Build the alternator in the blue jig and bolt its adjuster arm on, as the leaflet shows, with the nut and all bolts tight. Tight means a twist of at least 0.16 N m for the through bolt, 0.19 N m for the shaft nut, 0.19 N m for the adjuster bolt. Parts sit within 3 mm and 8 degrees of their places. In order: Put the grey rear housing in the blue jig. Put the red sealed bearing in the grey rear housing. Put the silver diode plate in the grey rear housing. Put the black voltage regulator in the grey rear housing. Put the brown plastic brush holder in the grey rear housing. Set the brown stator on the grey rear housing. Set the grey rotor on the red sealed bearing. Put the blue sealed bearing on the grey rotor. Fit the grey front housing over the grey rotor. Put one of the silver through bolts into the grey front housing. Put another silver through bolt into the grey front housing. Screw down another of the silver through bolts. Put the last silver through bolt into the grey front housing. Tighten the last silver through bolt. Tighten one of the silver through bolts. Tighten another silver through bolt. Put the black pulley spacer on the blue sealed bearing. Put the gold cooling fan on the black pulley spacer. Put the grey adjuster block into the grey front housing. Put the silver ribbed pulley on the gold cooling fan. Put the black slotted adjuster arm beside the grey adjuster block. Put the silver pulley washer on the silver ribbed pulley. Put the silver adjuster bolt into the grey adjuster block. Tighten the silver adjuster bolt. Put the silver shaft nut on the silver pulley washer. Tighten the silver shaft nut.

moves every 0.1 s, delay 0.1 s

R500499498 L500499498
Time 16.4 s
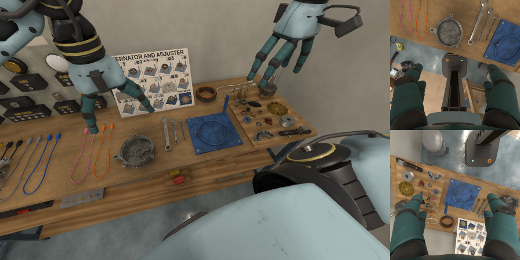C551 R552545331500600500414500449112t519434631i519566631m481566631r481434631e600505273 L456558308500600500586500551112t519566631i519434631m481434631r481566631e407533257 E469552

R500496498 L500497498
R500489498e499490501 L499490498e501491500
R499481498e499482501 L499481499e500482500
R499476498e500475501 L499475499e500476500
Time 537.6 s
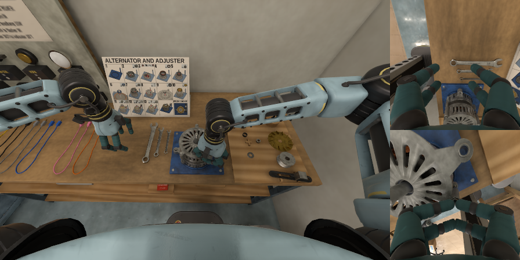C553 R514617300496600493586500449000t519492609i519509608m481505607r481495607e589541296 L437603313500600501501499600055t519535632i519464631m481465631r481535631e379543262 E500554

hold
R500501499499502500500
hold
hold
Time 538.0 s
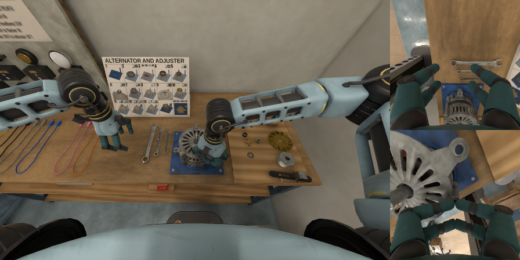C553 R513617300495600493583500444000t519492609i519509608m481505607r481495607e589541296 L437603313500600501501499600055t519535632i519464631m481465631r481535631e379543262 E500554

R501501499500501500500
R501501499500502500500
R500501499500505500500
R500501500500509500500
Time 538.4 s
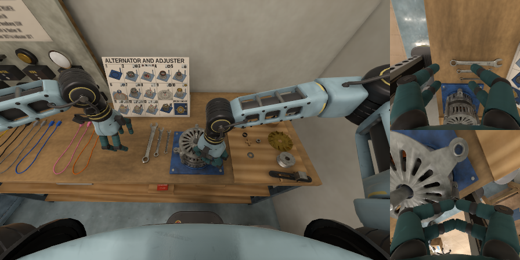C553 R513617300495600493582500443000t519492609i519509608m481505607r481495607e589541296 L437603313500600501501499600055t519535632i519464631m481465631r481535631e379543262 E500554

R499501500500513500500
R499501500500515500500
R499501500500513500500
R500501500500510500500
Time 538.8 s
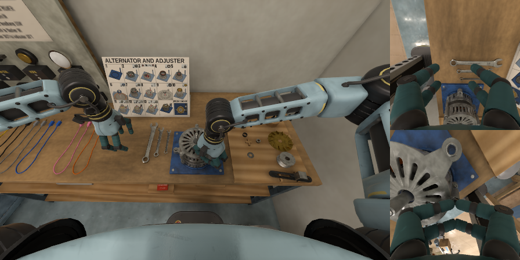C553 R513617300495600494574500433000t519492609i519509608m481505607r481495607e589541296 L437603313500600501501499600055t519535632i519464631m481465631r481535631e379543262 E500554

hold
hold
hold
hold
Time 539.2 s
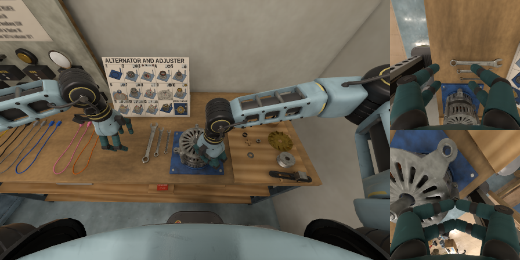C553 R513617301494600494570500429000t519492609i519509608m481505607r481495607e589541297 L437603313500600501501499600055t519535632i519464631m481465631r481535631e379543262 E500554

Rt500508494i500488490m500490492r500510492
Rt500501500i500501500m500499500r500499500
Rt500498500i500502500m500502500r500498500
Rt500495500i500505500m500504499r500496499
Rm500504499r500497499
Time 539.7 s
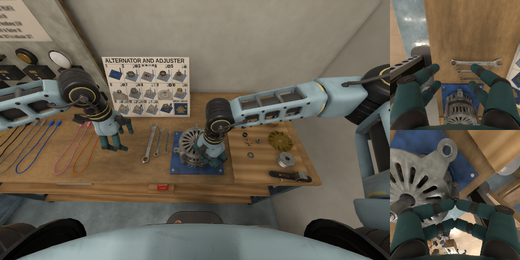C553 R513617301494600494570500428002t519491608i519509608m481506608r481493608e589541296 L437603313500600501501499600055t519535632i519464631m481465631r481535631e379543262 E500554

Rt500496500
Ri500501500m500504501r500497501
Rt500499500r500496501
R501499498500495501500i500500501m500503502r500497502
R502499497500487501500
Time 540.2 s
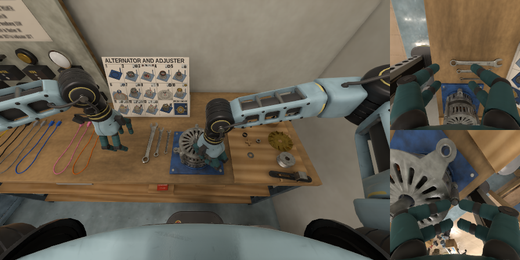C553 R513617301494600494570500428011t519486608i519513608m481511608r481489608e589542296 L437603313500600501501499600055t519535632i519464631m481465631r481535631e379543262 E500554

R504498496500473500500m500502501r500498501
R506498494500456500500e500497500
R509499495500442500500
R511500496500434500500
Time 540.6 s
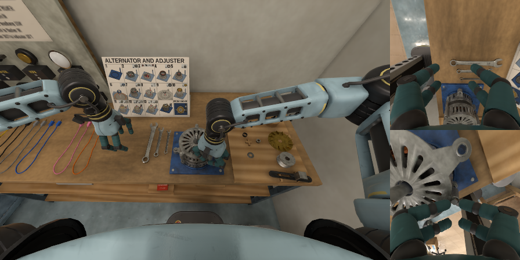C553 R514616299496600492590500456011t519486609i519513609m481513609r481487609e589541296 L437603313500600501501499600055t519535632i519464631m481465631r481535631e379543262 E500554

R511500499500438500500
R509501500500451500500
R506501500500467500500
hold
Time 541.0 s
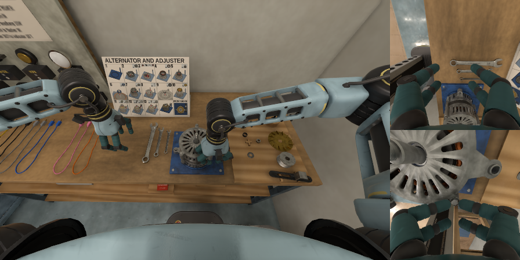C553 R517617299502600491598500520011t519486609i519513609m481514609r481486609e590542296 L437603313500600501501499600055t519535632i519464631m481465631r481535631e379543262 E500554

hold
hold
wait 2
R501499500500499500500t500504500i500495499m500495500r500505500
R501499500500498500500
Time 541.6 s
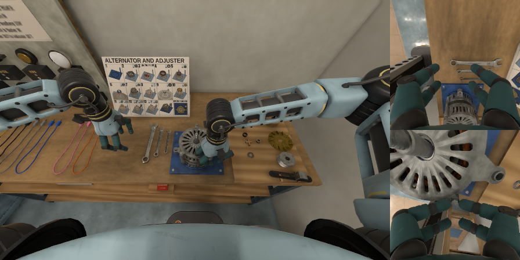C553 R518617299503600492596500529011t519486609i519513609m481514609r481486609e590542296 L437603313500600501501499600055t519535632i519464631m481465631r481535631e379543262 E500554

Rt500504500i500495500m500495500
Rt500504500i500495500m500495500r500505500
Rt500499500i500501500m500495500r500505500
Ri500501500r500505500
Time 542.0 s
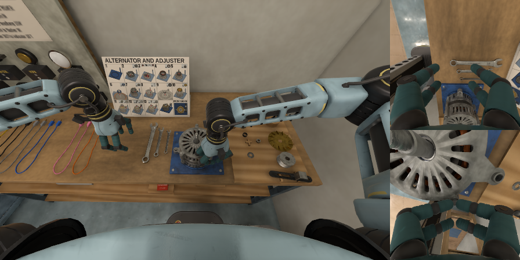C553 R518616299503600492595500531002t519490609i519509609m481508609r481491609e590542296 L437603313500600501501499600055t519535632i519464631m481465631r481535631e379543262 E500554

Rt500502498i500496497m500497497r500503497
Rt500503499r500502497
hold
Ri500496498
R500500499500502500500t500503499i500495498m500497498r500503498
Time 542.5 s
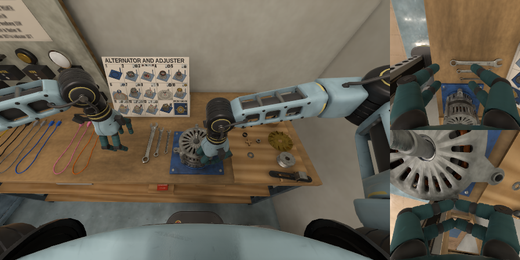C553 R518616300503600492595500531001t519491608i519508608m481506608r481493608e590542296 L437603313500600501501499600055t519535632i519464631m481465631r481535631e379543262 E500554

R500500498500504500500t500503498i500494496m500496497r500504497
R499501498500508500500t500504498
R499501498500512500500
R498501498500515500500t500505497i500492495m500494496r500505496
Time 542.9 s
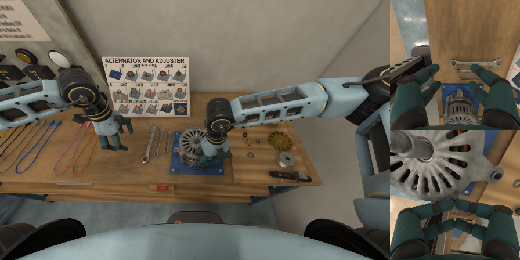C553 R517616299502600492597500526001t519491608i519508608m481506608r481494608e589542296 L437603313500600501501499600055t519535632i519464631m481465631r481535631e379543262 E500554

R498501498500515500500
R499501499500513500500i500491494r500506496
R499501499500509500500t500506496i500490493m500493495r500507495
hold
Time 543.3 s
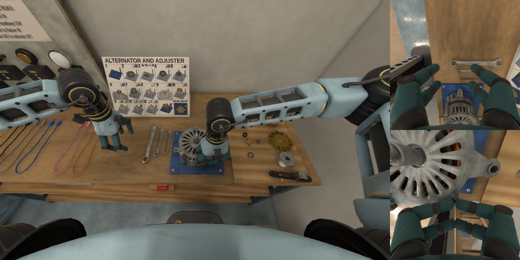C553 R517616299501600492599500511001t519491609i519508609m481505607r481494607e590542296 L437603313500600501501499600055t519535632i519464631m481465631r481535631e379543262 E500554

Rt500507495i500489492m500492494r500508494
hold
R500501499499501500500i500488490m500491493r500509493
hold
Rt500508493i500487489m500490492r500510492
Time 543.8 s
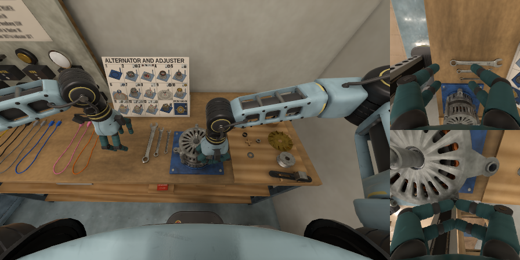C553 R516616299501600492600500508001t519491609i519509609m481505607r481494607e589542296 L436603313500600501501499600055t519535632i519464631m481465631r481535631e379543262 E500554

hold
Rt500504497i500493495m500495496r500505496
Rt500500501i500500501m500501500r500499500
Rt500498500i500502500m500502500r500498500
Rt500495500i500505500m500504500r500496500
hold
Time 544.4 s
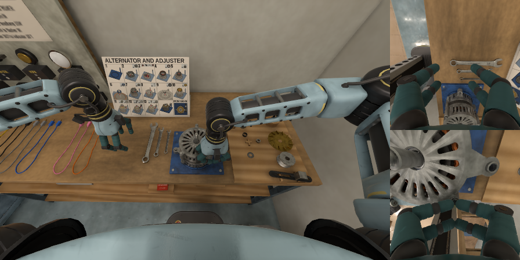C553 R516616299501600491600500507003t519490608i519509609m481507608r481493608e589542296 L437603313500600501501499600055t519535632i519464631m481465631r481535631e379543262 E500554

Rt500498500
Rm500504500r500497500
Rm500504501r500497501
R502500499501493500500t500500501r500497501e500496500
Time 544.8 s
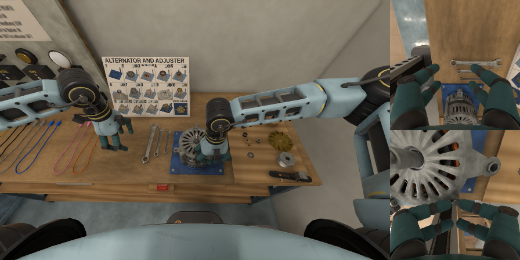C553 R516617299501600491600500507010t519487608i519513609m481511608r481489608e589542296 L437603313500600501501499600055t519535632i519464631m481465631r481535631e379543262 E500554

R505500500501479500500r500498501
R505499500500475500500
R504499499500481500500m500501501r500499501
hold
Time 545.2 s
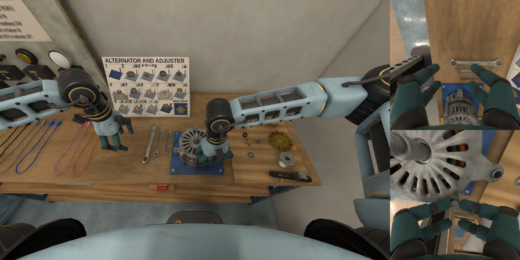C553 R517617299503600492596500526010t519487609i519514609m481513608r481487608e589541296 L437603313500600501501499600055t519535632i519464631m481465631r481535631e379543262 E500554

hold
R501500499500499500500
hold
hold
R501500499500499500500t500505500i500495500m500495500r500505500
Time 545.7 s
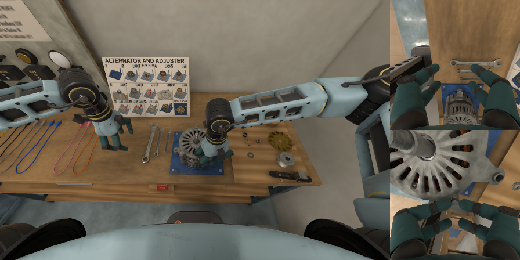C553 R518617299503600492595500531010t519487609i519514609m481513609r481487609e589541296 L437603313500600501501499600055t519535632i519464631m481465631r481535631e379543262 E500554

R501499499500498501500
Rt500505500m500495500r500505500
Rt500500499i500495500m500495500r500505500
Ri500501500m500495500r500505500
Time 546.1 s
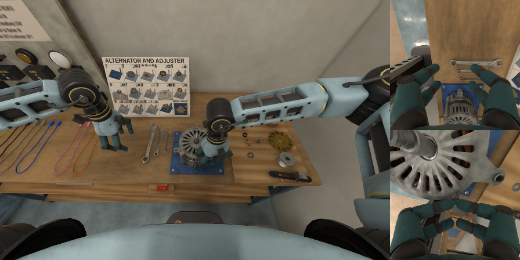C553 R518616299503600492594500533002t519491610i519510609m481509609r481491609e590542296 L437603313500600501501499600055t519535632i519464631m481465631r481535631e379543262 E500554

Rt500503497i500496497m500497497r500503497
Rt500504498m500497497r500503497
hold
Ri500496498
Rt500504498i500495497m500497497r500503497
Rm500496497r500504497
